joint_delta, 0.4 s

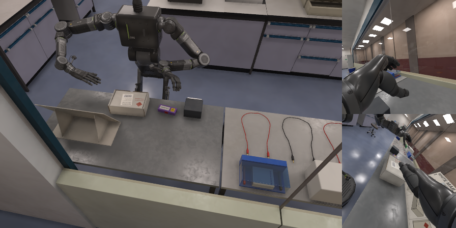R joints 63 75 -78 97 138 -58 -83, 394 -282 151, 5 30 -95, 13 94 31, 29, tips 55 104 75, 26 144 97, 4 151 105, -18 145 97, -40 122 85. L joints 16 49 -43 131 -44 -88 109, 459 297 232, 85 15 -50, -30 -64 -71, 80, tips 15 1 124, 21 -94 126, 4 -94 125, -13 -94 122, -27 -94 107. Torso joints 384. Base. Camera 1490 495 1236, -64 -12 -76, -17 99 -2

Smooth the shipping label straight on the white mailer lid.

done
